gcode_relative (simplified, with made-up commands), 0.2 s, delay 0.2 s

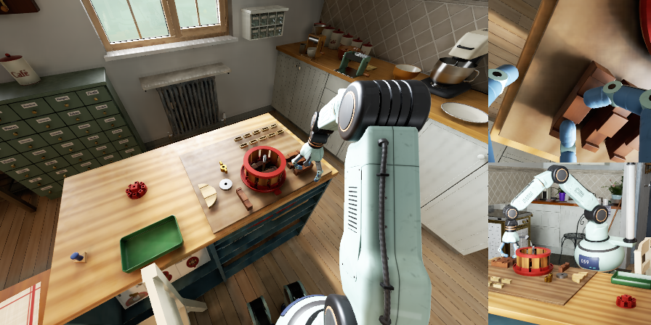R 469 -263 35, 0 1 -100, 99 17 0, 63, tips 0 -69 147, 23 11 131, -22 10 131. Base. Camera 50 184 664, 64 -22 -73, -33 -94 0

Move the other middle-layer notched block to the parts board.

G91 G1 X0.0 Y0.0 Z0.0 A0.0 B0.0 C0.0 S65.3
M100 (index) 6.1 1.3 0.9
M100 (middle) -6.0 1.2 0.8
